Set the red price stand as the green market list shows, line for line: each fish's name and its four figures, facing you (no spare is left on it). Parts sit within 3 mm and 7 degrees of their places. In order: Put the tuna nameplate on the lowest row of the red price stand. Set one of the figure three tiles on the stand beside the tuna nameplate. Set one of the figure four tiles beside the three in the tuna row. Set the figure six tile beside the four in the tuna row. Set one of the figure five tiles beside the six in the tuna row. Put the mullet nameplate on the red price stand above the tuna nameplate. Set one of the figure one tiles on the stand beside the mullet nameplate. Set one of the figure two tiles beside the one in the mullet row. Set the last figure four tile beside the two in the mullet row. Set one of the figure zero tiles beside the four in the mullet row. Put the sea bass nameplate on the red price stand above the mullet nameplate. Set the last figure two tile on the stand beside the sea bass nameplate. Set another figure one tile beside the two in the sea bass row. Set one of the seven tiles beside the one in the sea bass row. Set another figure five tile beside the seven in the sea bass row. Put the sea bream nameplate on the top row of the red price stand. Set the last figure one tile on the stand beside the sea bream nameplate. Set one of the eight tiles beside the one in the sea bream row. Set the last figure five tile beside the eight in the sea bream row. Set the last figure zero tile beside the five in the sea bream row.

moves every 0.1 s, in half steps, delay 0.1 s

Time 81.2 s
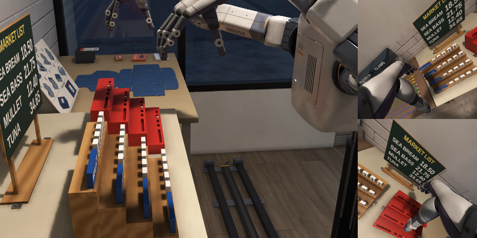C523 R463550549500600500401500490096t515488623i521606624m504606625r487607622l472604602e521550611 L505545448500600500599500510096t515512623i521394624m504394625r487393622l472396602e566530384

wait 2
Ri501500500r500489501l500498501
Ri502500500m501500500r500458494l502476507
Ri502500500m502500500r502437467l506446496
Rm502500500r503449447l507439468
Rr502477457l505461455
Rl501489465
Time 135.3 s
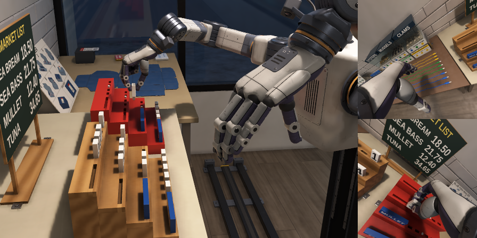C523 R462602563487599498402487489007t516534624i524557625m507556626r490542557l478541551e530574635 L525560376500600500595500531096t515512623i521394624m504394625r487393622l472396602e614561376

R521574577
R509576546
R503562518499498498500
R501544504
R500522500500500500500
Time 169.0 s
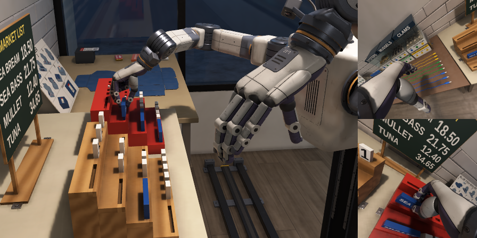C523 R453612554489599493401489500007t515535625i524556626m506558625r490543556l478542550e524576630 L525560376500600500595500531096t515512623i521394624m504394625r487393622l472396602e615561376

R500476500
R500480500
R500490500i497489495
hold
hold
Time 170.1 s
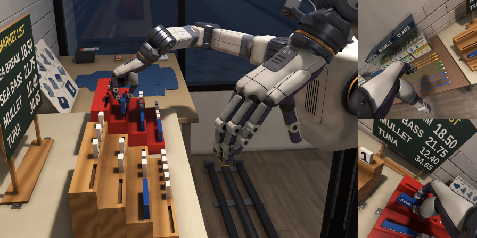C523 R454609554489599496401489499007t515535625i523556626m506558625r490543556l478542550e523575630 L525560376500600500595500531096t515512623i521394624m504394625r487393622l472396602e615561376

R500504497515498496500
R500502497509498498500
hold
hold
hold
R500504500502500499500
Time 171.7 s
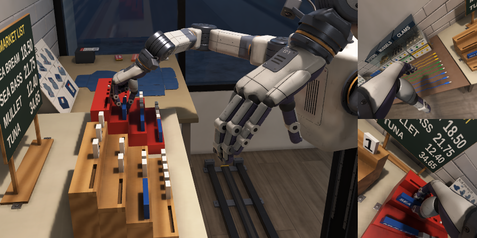C523 R454614554491599505400492496007t515534625i523556626m506557625r490543556l478542550e521575627 L525560376500600500595500531096t515512623i521394624m504394625r487393622l472396602e615561376

hold
Rt502509498i499494498m500497499
Rt500502500i500499500m500499500
Rt500499500i500502500m500502500
R500500500t500497500i500504500m500504500
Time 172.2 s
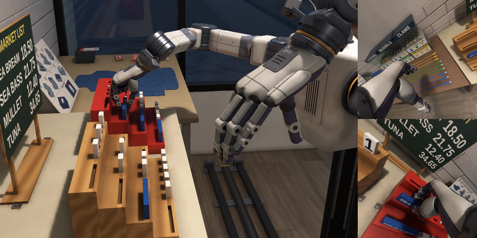C523 R454614554491599505400492496009t515533625i523556626m507558625r490543556l478542550e521575627 L525560376500600500595500531096t515512623i521394624m504394625r487393622l472396602e615561376

R500480497t500494500i500509500m500507500r500499501l500500501
R502458489t500493499i500509499m500507500r500498504l500498504
R508440451t500497499i500505499m500504500r500499503l501497504
R517438412498500501500r500499506l500499504
R522452380498498504500t500501500l500500502e437468417
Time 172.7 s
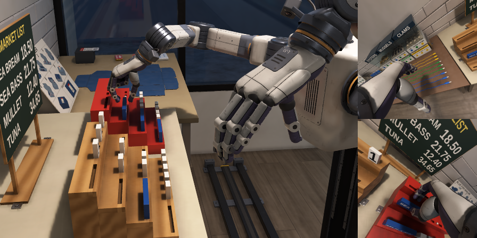C523 R455605548491600505400491496023t515527624i523566625m507566625r490542559l478539554e518573624 L525560376500600500595500531096t515512623i521394624m504394625r487393622l472396602e615561376

R524472366498496507500l500500502
R526488362498496507500r500500502
R526494365496496508500r500500502l501500502
R526500362496496508500r500500502
R528504361496496508500l500500502
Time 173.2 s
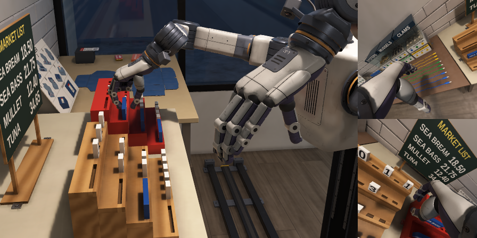C523 R461599514485599502401486493023t515528624i523565625m507566625r490541564l478540557e503567600 L525560376500600500595500531096t515512623i521394624m504394625r487393622l472396602e615561376

R526512362496496508500r500499501
R522516363495496506500r500499501l500500501
R508522364496498505500l501500501
R492526370498498504500
R483536390
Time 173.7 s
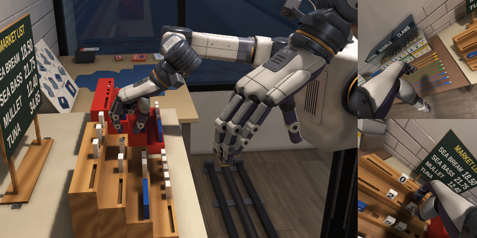C523 R465603479480598499402480491023t515528624i523565625m507566625r490540566l479539559e496567568 L525560376500600500595500531096t515512623i521394624m504394625r487393622l472396602e615561376

R485544416
R489548456
R495544486
R497528502
hold
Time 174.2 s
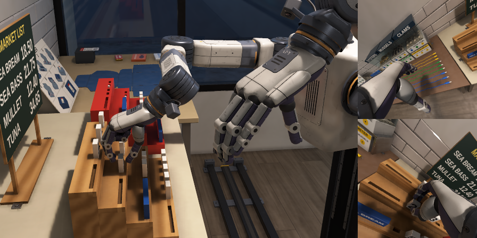C523 R463613464479598499403479491023t515528624i523565625m507566625r490540566l479539559e496571551 L525560376500600500595500531096t515512623i521394624m504394625r487393622l472396602e615561376

hold
hold
Rt500505500i500497500m500495500
R500500500
R500500500499500498500t500505500i500496500m500495500
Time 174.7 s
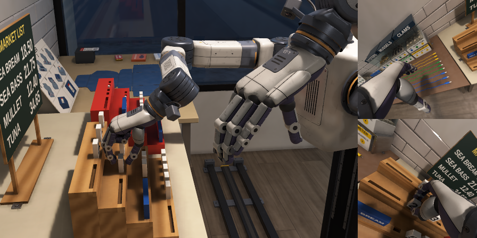C523 R463614464479598498403479491018t515530624i523564625m507563625r490540566l479539559e496572551 L525560376500600500595500531096t515512623i521394624m504394625r487393622l472396602e615561376

Rt500505500i500496500m500495500
Rt500505500m500495500
R500496500502500499500t500505500i500496500m500494500
R500478500t500500499i500496500m500500499
R500456507i500498500
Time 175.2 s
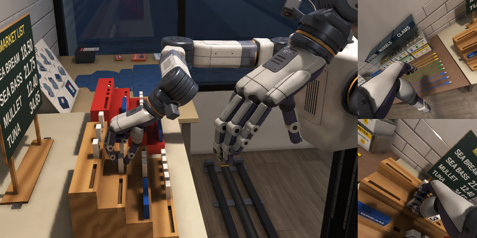C523 R463613464481598499402480491009t515534625i523559625m507558627r490540566l479539559e496572551 L525560376500600500595500531096t515512623i521394624m504394625r487393622l472396602e615561376

R507434540t501509497m499496498r500500499
R516426578499500498500t502515496i499498499m499492498r500500497l500500498
R517438612t502518495i499495498m499491497
R513460630500500497500i499493497m500491496r500500497l501500497
R498474637t501515495r500500497
